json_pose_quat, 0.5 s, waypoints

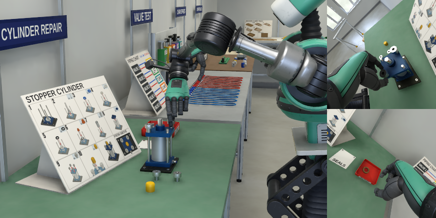R 444 -291 231, 0 0 -100, 100 -1 0, 22, tips 15 22 124, 15 73 126, 7 44 74, -10 40 66, -21 39 59. L 459 71 145, 1 0 -100, 8 -100 0, 16, tips 15 -25 125, 15 -69 126, 6 -43 74, -10 -40 66, -22 -39 59. Base. Camera 178 1563 525, 20 -96 -22, -98 -20 0
{"right": {"position": [0.444, -0.291, 0.231], "rotation": [0.002, -0.711, -0.703, 0.000], "gripper": 0.022, "thumb": [0.015, 0.022, 0.124], "index": [0.015, 0.073, 0.126], "middle": [0.007, 0.044, 0.074], "ring": [-0.010, 0.040, 0.066], "little": [-0.021, 0.039, 0.059]}, "left": {"position": [0.459, 0.071, 0.145], "rotation": [0.000, 0.999, 0.042, 0.003], "gripper": 0.016, "thumb": [0.015, -0.025, 0.125], "index": [0.015, -0.069, 0.126], "middle": [0.006, -0.043, 0.074], "ring": [-0.010, -0.040, 0.066], "little": [-0.022, -0.039, 0.059]}, "base": [0.000, 0.000, 0.000]}

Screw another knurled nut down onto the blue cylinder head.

{"right": {"thumb": [0.015, 0.021, 0.124], "index": [0.015, 0.072, 0.126], "middle": [0.006, 0.044, 0.074], "ring": [-0.010, 0.041, 0.065], "little": [-0.021, 0.040, 0.058]}, "left": {"position": [0.460, 0.070, 0.145], "rotation": [0.000, 1.000, -0.012, 0.002], "gripper": 0.000, "thumb": [0.015, -0.032, 0.123], "index": [0.016, -0.060, 0.124], "little": [-0.021, -0.039, 0.059]}}
